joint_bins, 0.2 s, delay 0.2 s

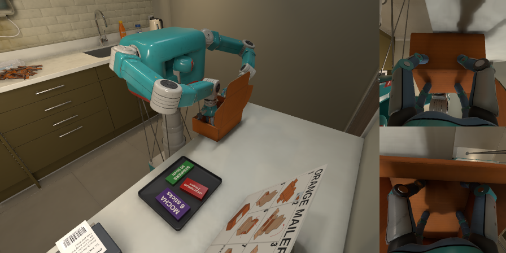R joints 79 28 -87 110 75 -78 -39, 334 -40 815, 1 0 -100, -76 65 -1, 86, tips 0 -50 123, 51 0 123, 0 50 123, -50 0 123. L joints 40 68 -59 125 -74 33 86, 342 121 887, 2 -84 -54, 70 40 -60, 74, tips 0 44 123, 44 0 123, 0 -43 123, -45 0 123. Torso joints 419. Base. Camera 795 -690 1377, -55 60 -58, 75 66 -3

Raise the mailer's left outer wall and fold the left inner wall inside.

128 128 128 128 128 128 128 173 128 128 128 127 128 128 128 128 128 128 128 128 148 120 120 132 101 152 169 150 128 128 128 128 128 128 128 128 128 130 128 128 128 128 128 128
